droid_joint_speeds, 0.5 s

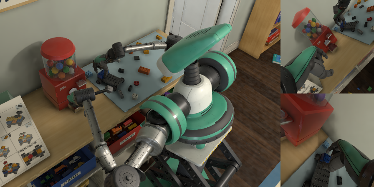R joints 94 17 -76 92 47 -85 63, 593 49 71, 0 0 -100, 99 13 0, 23, tips 15 21 124, 15 73 126, 7 44 74, -10 41 66, -22 39 59. L joints 99 110 -60 133 107 -69 4, 392 335 179, 0 -1 -100, -92 38 -1, 29, tips 15 -17 124, 15 -77 126, 6 -44 74, -10 -40 66, -22 -39 59. Torso joints 145. Base. Camera -280 829 1140, 42 -55 -72, -75 -66 6

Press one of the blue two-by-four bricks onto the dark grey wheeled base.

[-0.01, 0.00, 0.00, 0.00, -0.01, 0.01, 0.00, 0.83, 0.000, 0.008, 0.000, 0.000, -0.013, 0.000, 0.000, 0.000, 0.000, 0.000, 0.000, 0.000, 0.000, 0.000, 0.000, 0.00, 0.00, 0.00, 0.00, 0.00, 0.00, 0.00, 0.70, 0.000, 0.000, 0.000, 0.000, 0.000, 0.000, 0.000, 0.000, 0.000, 0.000, 0.000, 0.000, 0.000, 0.000, 0.000, 0.000, 0.000, 0.000, 0.000]
